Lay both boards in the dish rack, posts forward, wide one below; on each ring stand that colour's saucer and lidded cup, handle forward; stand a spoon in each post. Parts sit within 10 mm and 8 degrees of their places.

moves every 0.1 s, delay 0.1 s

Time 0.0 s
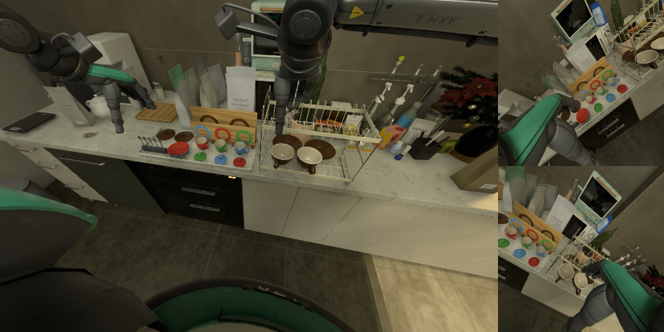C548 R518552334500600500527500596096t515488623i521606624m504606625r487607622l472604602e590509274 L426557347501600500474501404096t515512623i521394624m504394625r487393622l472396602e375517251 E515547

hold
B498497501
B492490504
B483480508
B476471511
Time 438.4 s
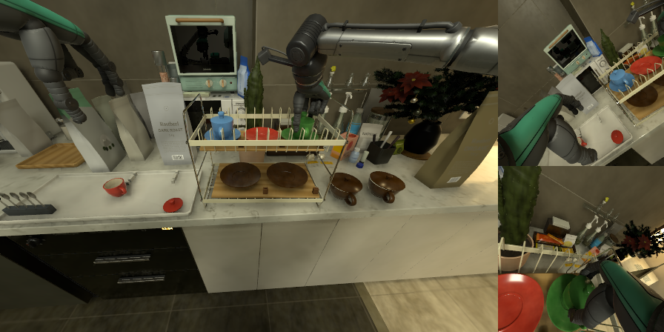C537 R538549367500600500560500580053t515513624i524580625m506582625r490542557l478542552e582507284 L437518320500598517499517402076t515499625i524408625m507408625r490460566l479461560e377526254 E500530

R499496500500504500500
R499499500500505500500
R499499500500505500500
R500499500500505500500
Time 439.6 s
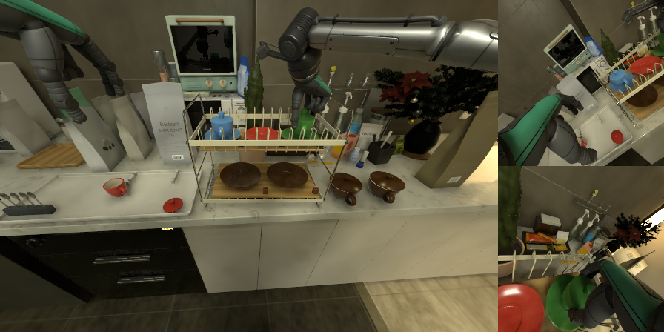C537 R538547367500600500571500571053t515513624i524580625m506582625r489542556l478542551e578506285 L437518320500598517499517402076t515499625i524408625m507408625r490460566l479461560e377526254 E500530

R500500500
R500502500
R500503500
R500503499
R500503499
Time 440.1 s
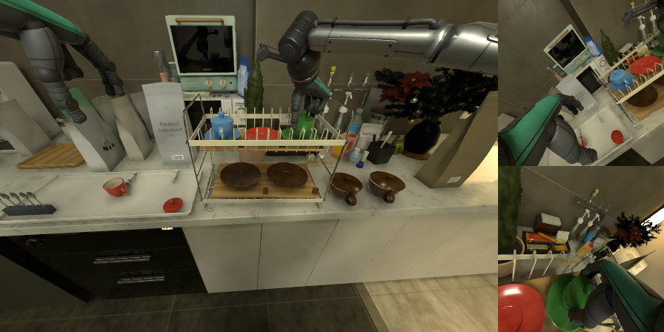C537 R538548367500600501571500571053t515513624i524580625m506582625r489542556l478542551e578506285 L437518320500598517499517402076t515499625i524408625m507408625r490460566l479461560e377526254 E500530

R500503499
R500503500
R500503500
R500499500
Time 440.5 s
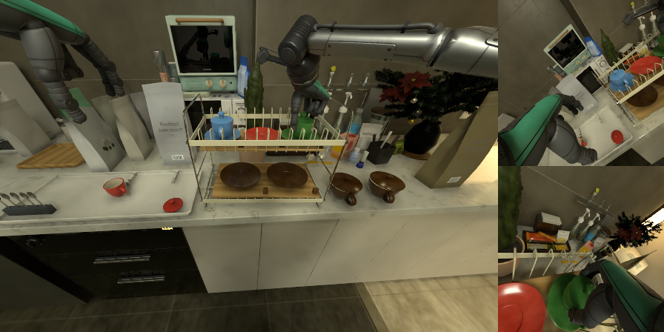C537 R538550367500600501571500571053t515513624i524580625m506581625r489542556l478542551e578507286 L437518320500598517499517402076t515499625i524408625m507408625r490460566l479461560e377526255 E500530

hold
hold
Rt502522497r500501500
R500499499
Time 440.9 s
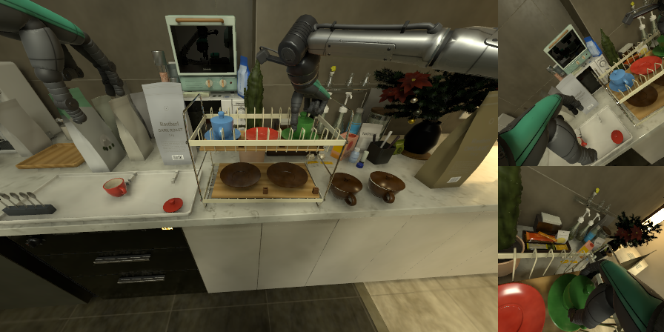C537 R538549367500600500571500571053t515513624i524580625m506581625r489542556l478542551e578507286 L437518320500598517499517402076t515499625i524408625m507408625r490460566l479461560e377526254 E500530

hold
Rt502519497i499491499m500490498
R500500500t500508500i500496500m500496500
Rt499500500i500501500m500501500
Rt500499500i500501500m500501500
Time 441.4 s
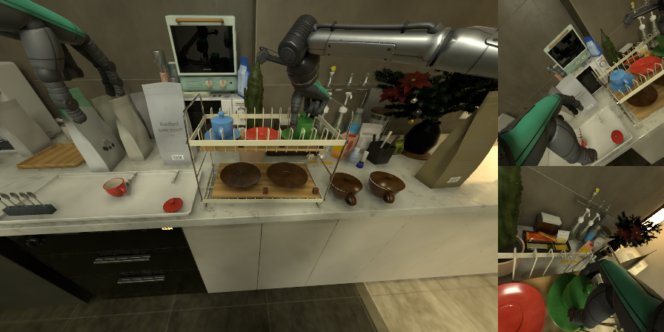C537 R538549367500600501571500571054t515512624i524580625m506582625r490543556l478542551e578507286 L437518320500598517499517402076t515499625i524408625m507408625r490460566l479461560e377526255 E500530

Rt500499500i500502500m500502500
Rt500498500i500502500m500502500
Rt500496500i500504500m500504500
Rt500491500i500509500m500509500r500500503l500499501
Ri500509500r500498506l501498506
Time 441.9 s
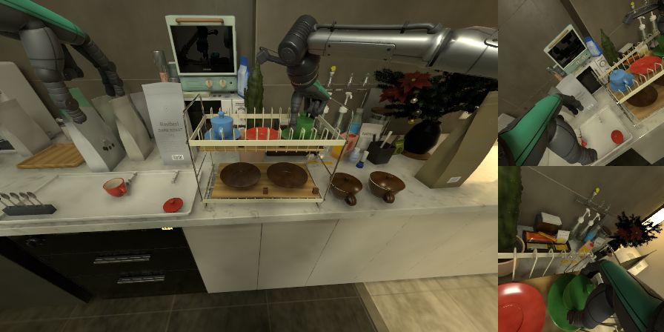C537 R538550367500600501571500571063t515508625i524585626m506586626r490543556l478542551e578507286 L437518320500598517499517402076t515499625i524408625m507408625r490460566l479461560e377526255 E500530

Rr500499504l501499504
Rr500498505l501498504
Rl501499503
Rr500498503
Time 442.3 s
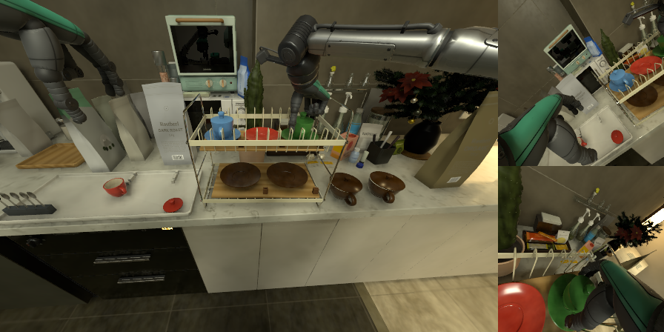C537 R538550367500600501571500571076t515501625i524592626m506593626r490541563l479539556e578507286 L437518320500598517499517402076t515499625i524408625m507408625r490460566l479461560e377526255 E500530

Rr500500502
Rr500500502l500500501
Rl500500501
R500495500l500500501
R500484499
R500473499
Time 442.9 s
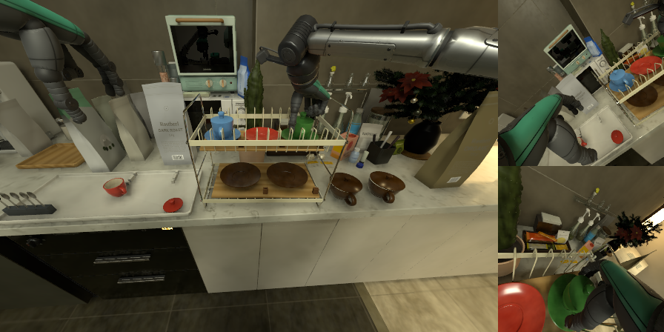C537 R538549367500600500571500571077t515501624i524592625m506593626r490540566l479539559e578507286 L437518320500598517499517402076t515499625i524408625m507408625r490460566l479461560e377526255 E500530

R500466499
R500464499
R500460496
R500461494e490483493
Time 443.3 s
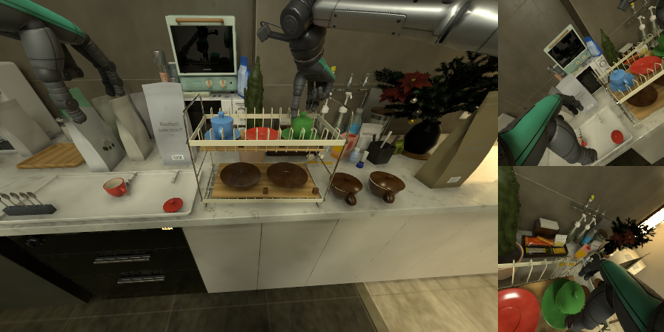C537 R538537367500600500571500571077t515501624i524592625m506593626r490540566l479539559e575503285 L437518320500598518499518402076t515499625i524408625m507408625r490460566l479461560e377526255 E500530

R500467493
R500477495
R500489497
hold
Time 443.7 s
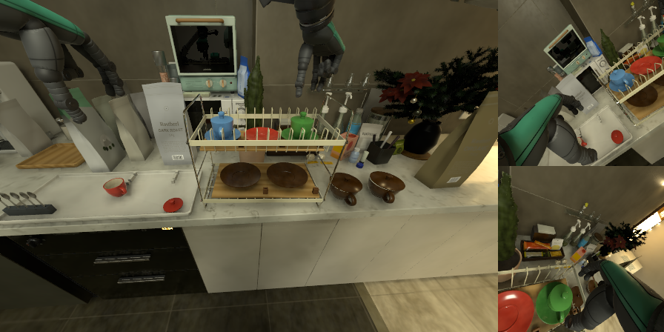C537 R538524365500600501571500571077t515501624i524592625m506593626r490540566l479539559e572498283 L437518320500598518499518402076t515499625i524408625m507408625r490460566l479461560e377526255 E500530

hold
hold
hold
R500515503500505500500t500499500i500501500m500501500
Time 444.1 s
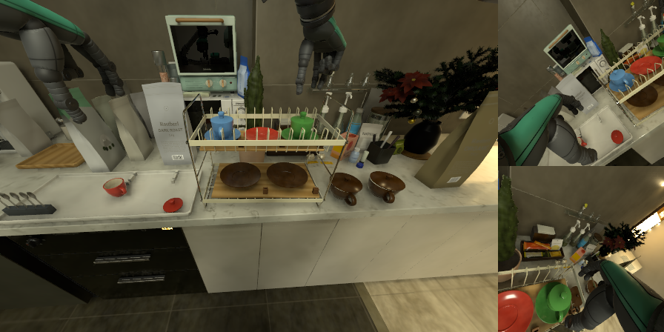C537 R538523365500600500571500571077t515501624i524592625m506593626r490540566l479539559e572498282 L437518320500598517499517402076t515499625i524408625m507408625r490460566l479461560e377526254 E500530

R501531506499510500500
R501542507499511500500
R501540506500509500500
R501536503500505500500
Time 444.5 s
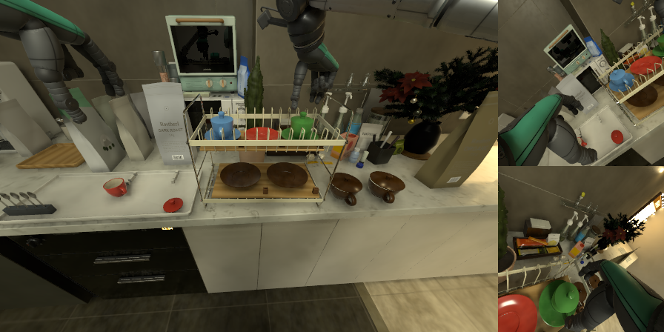C537 R538535367500600500578500562078t515500624i524593626m506593626r490540566l479539559e572502285 L437518320500598517499517402076t515499625i524408625m507408625r490460566l479461560e377526254 E500530

R500529501e504508503
R500524500
R500520499
R500514500
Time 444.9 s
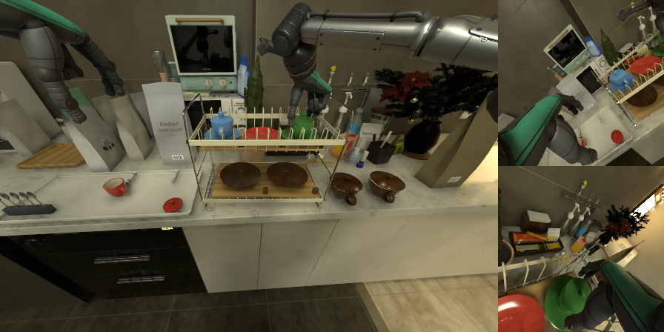C537 R538547367500600500580500560079t515500624i524593626m506593626r490540566l479539559e573506287 L437518320500598517499517402076t515499625i524408625m507408625r490460566l479461560e377526255 E500530

hold
hold
R500499499
hold
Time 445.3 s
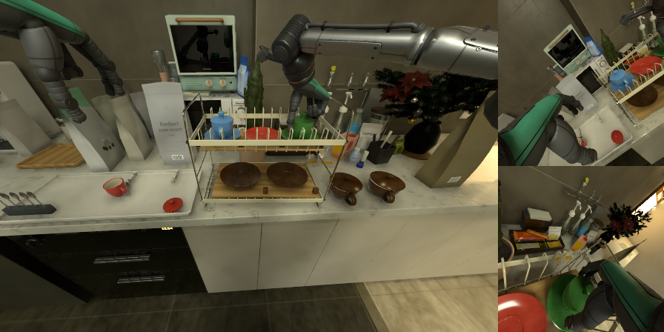C537 R538549367500600500580500560079t515500624i524593626m506593626r490540566l479539559e574507287 L437518320500598517499517402076t515499625i524408625m507408625r490460566l479461560e377526255 E500530

Rt500505500i500495500m500495500
Rt500511500i500489500m500489500
Rt500511500i500489500m500488500
Rt500511500i500489500m500489500
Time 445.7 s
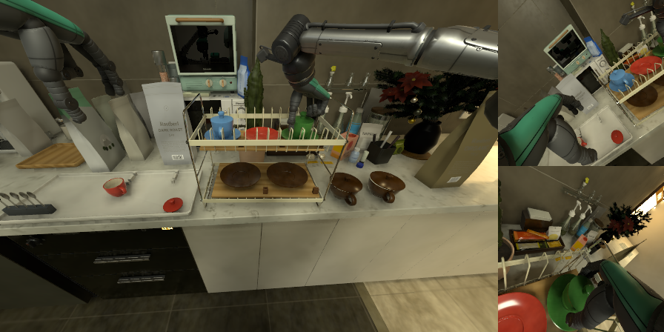C537 R538549367500600500580500560063t515507625i524585626m506586626r490540566l479539559e574507287 L437518320500598517499517402076t515499625i524408625m507408625r490460566l479461560e377526255 E500530

Rt500503500i500495500m500495500
Ri499499500m500498499
Rt501511499i499496499m500495498r500500498l500501499
Rt501520498i499492499m500491498r500500497l501500497
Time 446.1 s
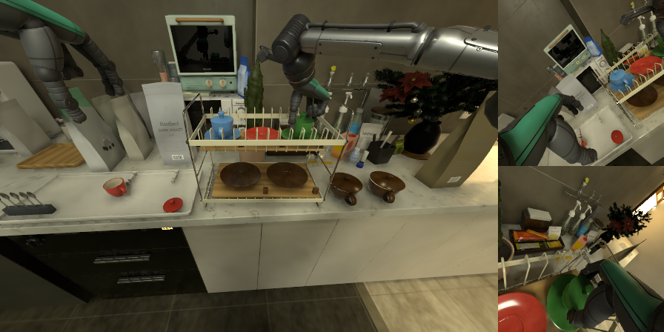C537 R538549367500600500580500560056t515510625i524580625m506581625r490540566l478539559e574507287 L437518320500598517499517402076t515499625i524408625m507408625r490460566l479461560e377526255 E500530

Rt501522497i499491499m500490498r500500497l501501497
Rt501523497i499489499m500488498r500500497
Ri499488499m500487498r500500497l501501498
Rr500500497l500500498
Rr500500497l500500498
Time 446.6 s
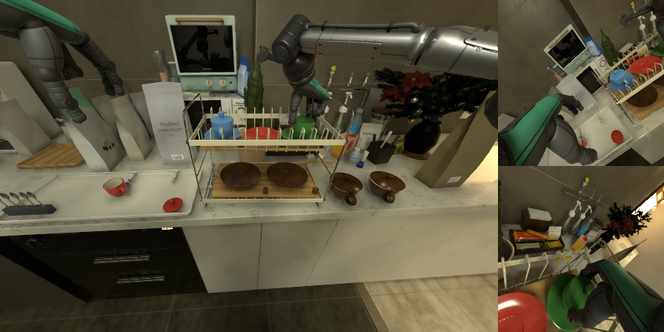C537 R538549367500600500580500560053t515512624i524579625m507580625r490540562l479540555e574507287 L437518320500598517499517402076t515499625i524408625m507408625r490460566l479461560e377526255 E500530

hold
Rr500501497l500501498
hold
R500495500
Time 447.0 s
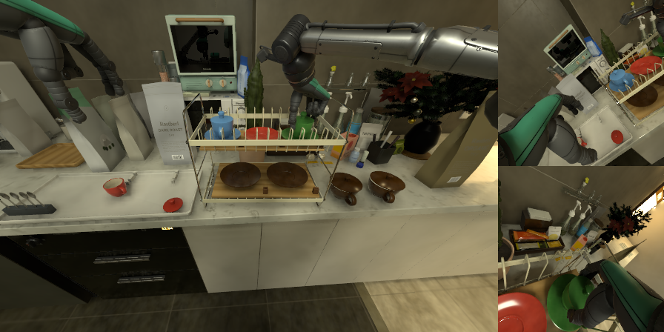C537 R538549367500600500580500560053t515511625i524579626m507580626r490541558l478540553e574507287 L437518320500598517499517402076t515499625i524408625m507408625r490460566l479461560e377526255 E500530

R500492500500499500500i499490498r500501499l500501499
R500492499500497500500
R500496499500496500500
R500498499500495500500t500523496r500501499
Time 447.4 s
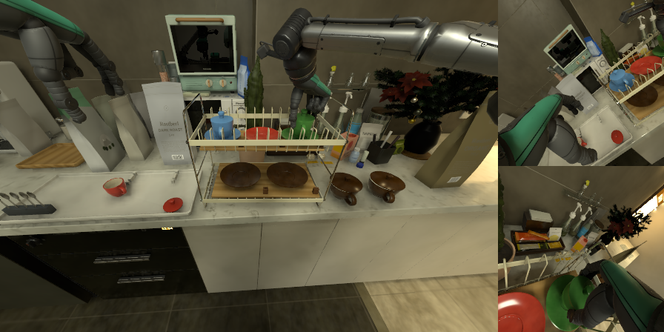C537 R538547367500600500579500562053t515511625i524579625m507580626r490542557l478542551e574506287 L437518320500598517499517402076t515499625i524408625m507408625r490460566l479461560e377526254 E500530

R500499500500495500500
R500499500500495500500
R500499499500495500500
R500499499500496500500
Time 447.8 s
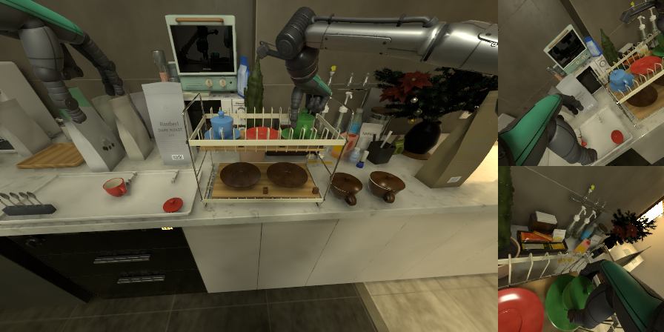C537 R538547367500600499574500567053t515511624i524579625m507580626r490542556l478542551e576507286 L437518320500598517499517402076t515499625i524408625m507408625r490460566l479461560e377526254 E500530

R500499499500496500500
hold
hold
hold
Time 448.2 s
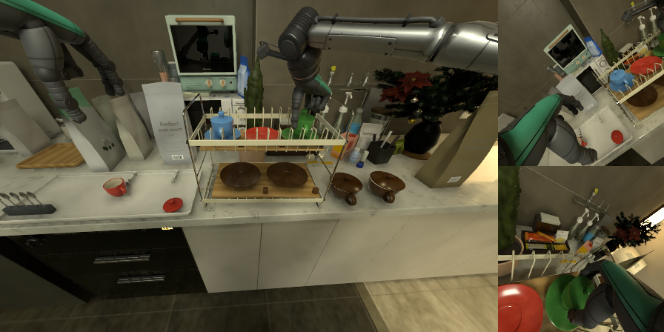C537 R538547367500600499571500570053t515511624i524579625m507580626r490542556l478542551e577507286 L437518320500598517499517402076t515499625i524408625m507408625r490460566l479461560e377526255 E500530

R500500500
R500501500
R500503500
R500503499
R500503499
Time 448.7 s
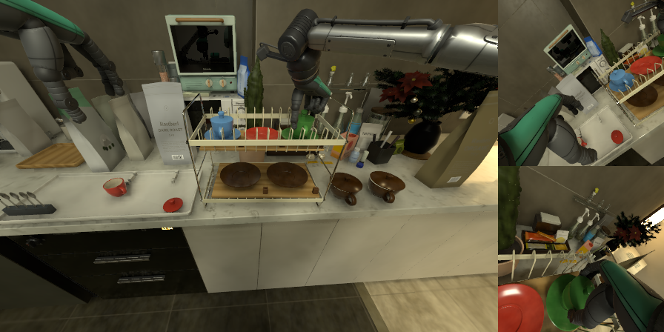C537 R538548367500600499571500570053t515511624i524579625m507580626r490542556l478542551e577507286 L437518320500598517499517402076t515499625i524408625m507408625r490460566l479461560e377526255 E500530

R500503499
R500504500
R500504500
R500499500
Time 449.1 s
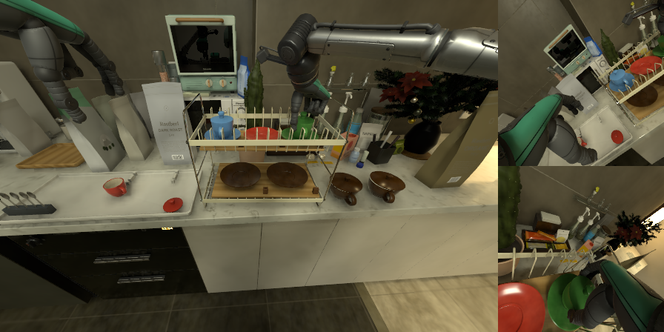C537 R538549367500600500571500570053t515511624i524579625m507580626r490542556l478542551e578508286 L437518320500598517499517402076t515499625i524408625m507408625r490460566l479461560e377526255 E500530

hold
hold
hold
R500499499
